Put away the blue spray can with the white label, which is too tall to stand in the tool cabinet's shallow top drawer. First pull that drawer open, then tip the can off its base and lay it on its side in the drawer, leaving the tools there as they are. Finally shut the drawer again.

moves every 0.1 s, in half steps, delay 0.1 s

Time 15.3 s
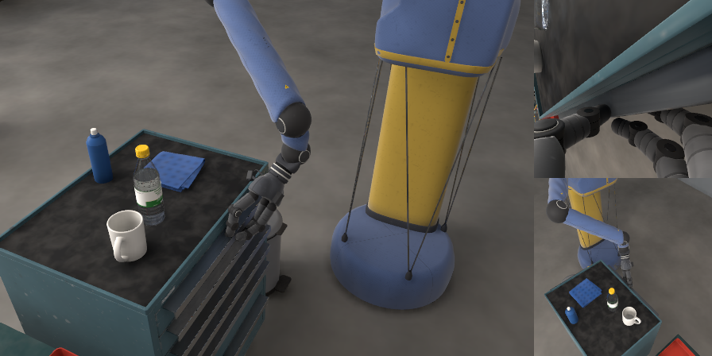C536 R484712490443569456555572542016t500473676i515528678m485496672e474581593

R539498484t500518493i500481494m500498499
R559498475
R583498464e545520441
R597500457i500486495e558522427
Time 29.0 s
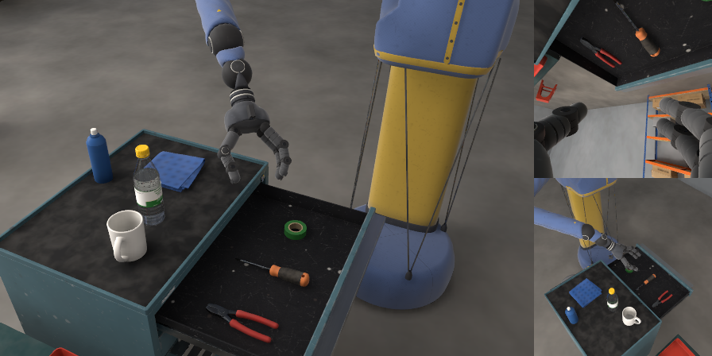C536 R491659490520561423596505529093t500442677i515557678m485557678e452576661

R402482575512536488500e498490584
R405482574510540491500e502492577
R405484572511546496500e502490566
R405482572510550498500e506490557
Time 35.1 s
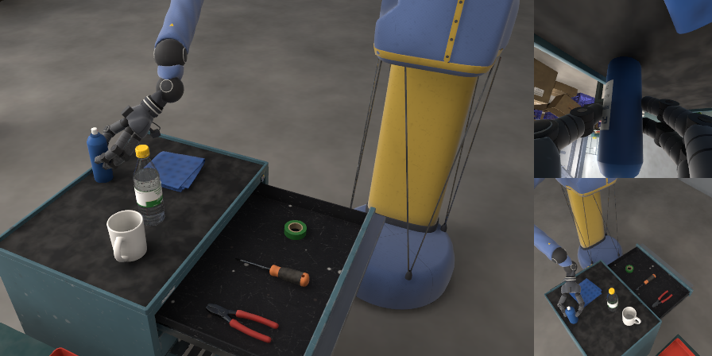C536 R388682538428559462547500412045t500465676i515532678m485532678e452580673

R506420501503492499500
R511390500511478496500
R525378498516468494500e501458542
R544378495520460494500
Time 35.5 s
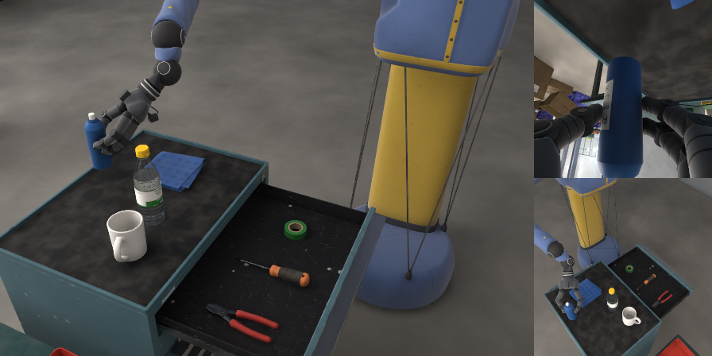C536 R389668538432561459553502415045t500465676i515532678m485532678e452576680

R568394490521456496500
R584420486521454496500
R597446483520454498500
R602464481522454501500
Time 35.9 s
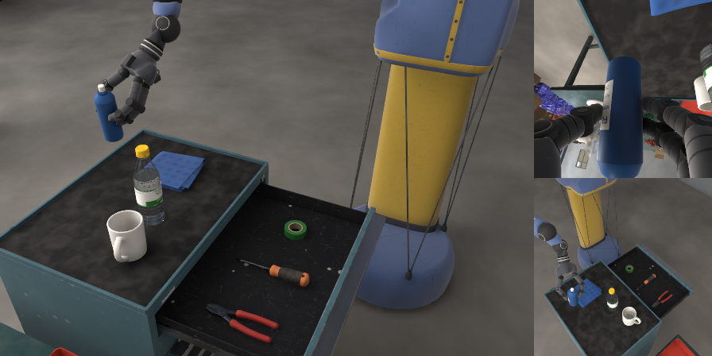C536 R403646536449570450577512437045t500465676i515532678m485532678e453569688

R604480482523454503500e496486483
R605490480523454503500e496484474
R605496478524454506500e495484461
R603500475525456509500e495484450
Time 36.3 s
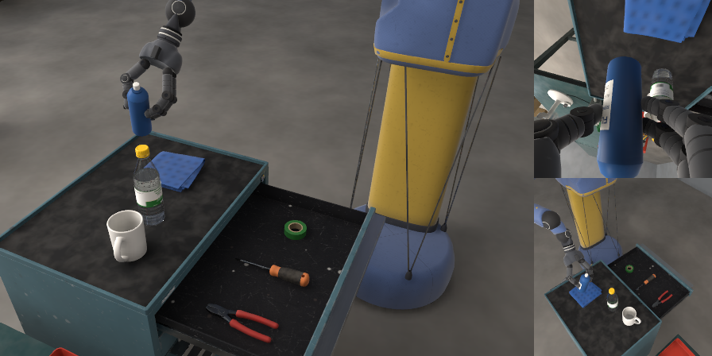C536 R424642532464577447593521469045t500465676i515532678m485532678e453566686

R602502470526456509500
R599506467528458512500
R597510463529460515500
R595512461530462515500e502474394
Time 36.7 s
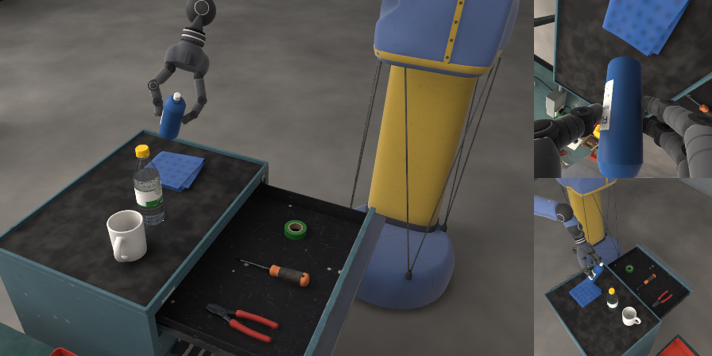C536 R446643526474584452595532504045t500465676i515532678m485532678e452562673

R597512457532464516500e509468373
R594514454534466517500e517470359
R591518452533468519500e527470353
R585520450535472520500e538472342
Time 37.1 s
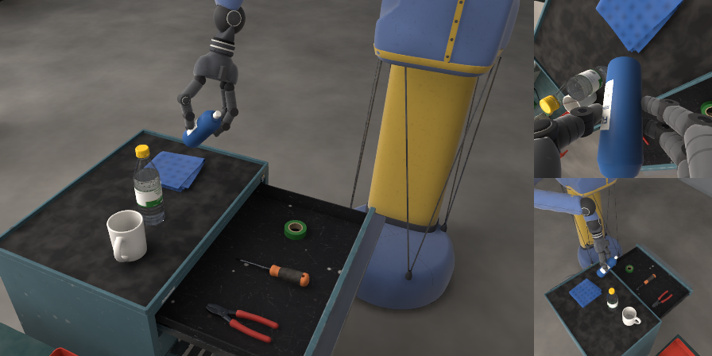C536 R465647517475590466585538537045t500465676i515532678m485532678e454556648

R578520451534476517500e544486347
R571520452532478516500e549500358
R565522456530480515500e559486364
R564524458529482515500e572466363
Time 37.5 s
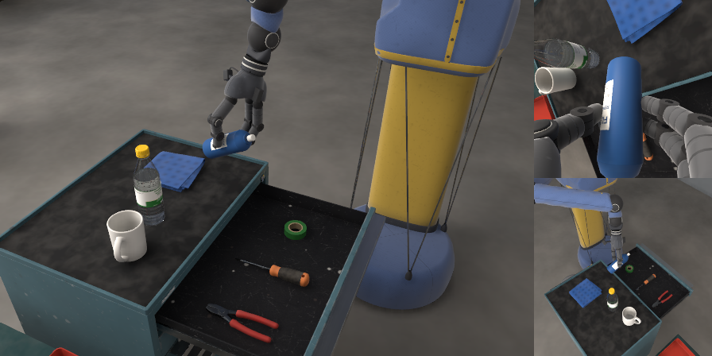C536 R481653507468593482570536562045t500465676i515532678m485532678e463552616

R560528458529484513500e581458369
R556532461528486512500e587466374
R553540464528486512500e595478376
R547552466529486513500e600496380
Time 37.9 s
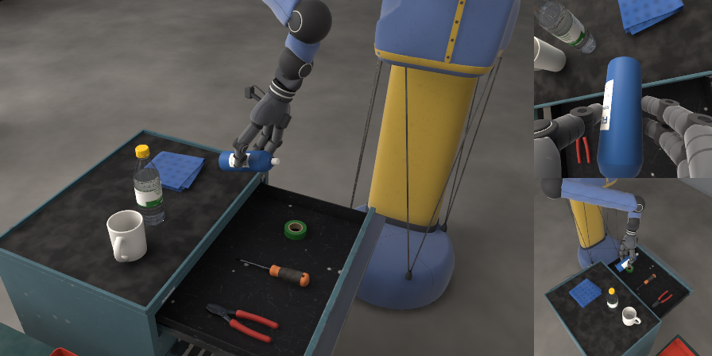C536 R494660498460592498558527577045t500465676i515532678m485532678e480543588

R545558467529486513500e606516382
R538574473530488511500e608538387
R528592480533488510500e612558392
R517594486529488508500e609562405
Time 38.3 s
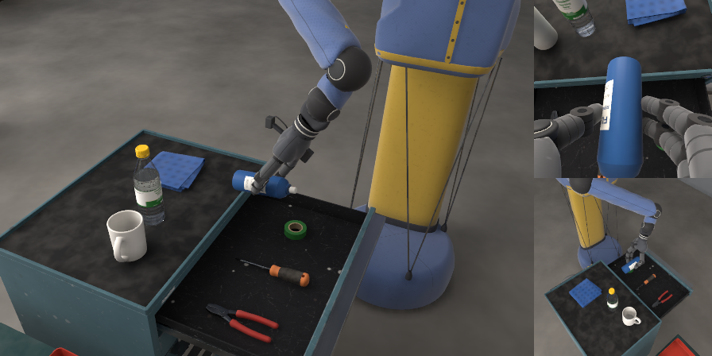C536 R502674491452587514548513587045t500465676i515532678m485532678e503545563

R509580495519490506500e589544432
R501554503511494505500e562526457
R498520504e531514479
Re509508493
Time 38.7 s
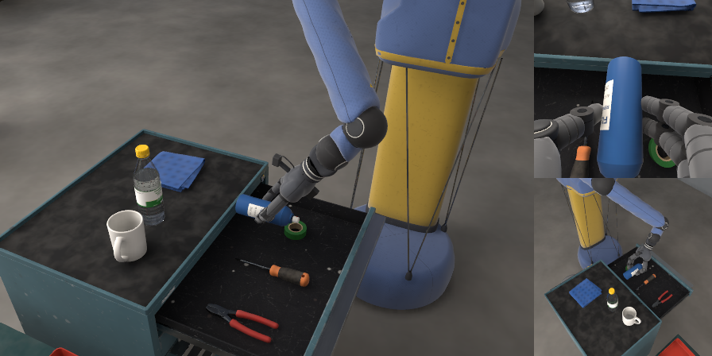C536 R504692489447581525542500591045t500465676i515531678m485532678e522554548

hold
R504496502
hold
hold
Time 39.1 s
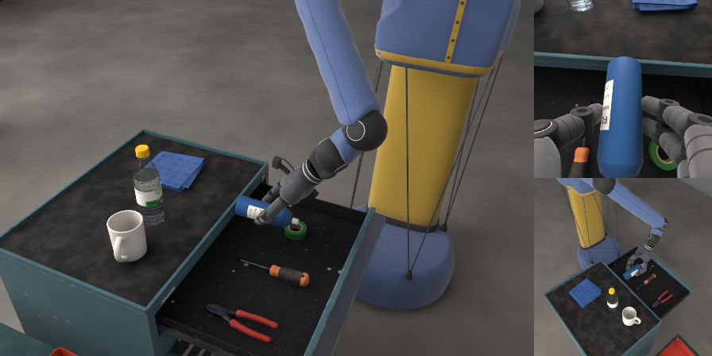C536 R504692489447581525542500591045t500465676i515531678m485532678e523554547

hold
R502496501
hold
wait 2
R504518502
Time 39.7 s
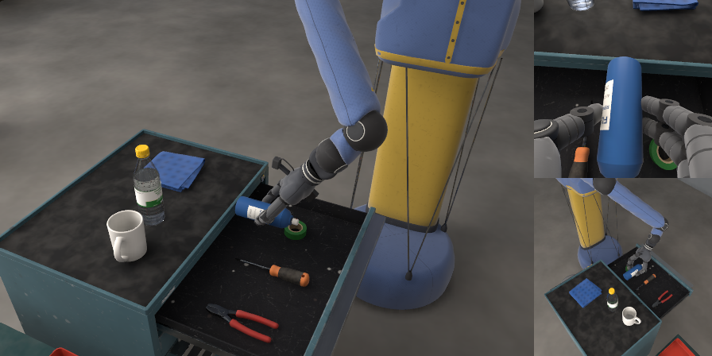C536 R504693489447581525542500591045t500465676i515531678m485532678e523554547

R502542501
R502564501
R503576499
R503574499
